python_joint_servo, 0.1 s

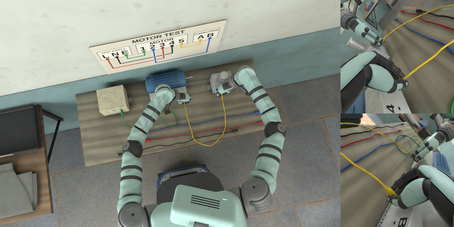R joints 56 48 -44 58 134 -98 -51, 541 -270 67, -4 -1 -100, -4 100 -1, 8, tips 13 29 104, 17 50 104, 3 49 105. L joints 68 10 -46 51 101 -78 -30, 540 -71 65, 0 0 -100, 0 100 0, 5, tips 16 -31 105, 18 -47 105, 3 -50 105. Torso joints 279. Base. Camera 196 33 1485, 21 -1 -98, -20 -98 -3
right.servo_j([0.980, 0.842, -0.764, 1.018, 2.330, -1.705, -0.897])
right.gripper.move(0.008)
right.move_thumb(0.013, 0.029, 0.104)
right.move_index(0.017, 0.050, 0.104)
right.move_middle(0.003, 0.049, 0.105)
left.servo_j([1.184, 0.176, -0.808, 0.893, 1.764, -1.370, -0.516])
left.gripper.move(0.005)
left.move_thumb(0.016, -0.031, 0.105)
left.move_index(0.018, -0.047, 0.105)
left.move_middle(0.003, -0.050, 0.105)
torso.move(0.279)
base.move(0.000, 0.000, 0.000)

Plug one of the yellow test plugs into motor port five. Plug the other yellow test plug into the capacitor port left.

right.servo_j([0.998, 0.823, -0.766, 0.974, 2.330, -1.716, -0.909])
right.gripper.move(0.000)
right.move_thumb(0.014, 0.037, 0.102)
right.move_index(0.017, 0.045, 0.103)
right.move_middle(0.004, 0.047, 0.104)
left.servo_j([1.186, 0.174, -0.807, 0.885, 1.765, -1.370, -0.521])
left.gripper.move(0.000)
left.move_thumb(0.013, -0.035, 0.104)
left.move_index(0.018, -0.045, 0.104)
left.move_middle(0.004, -0.048, 0.104)
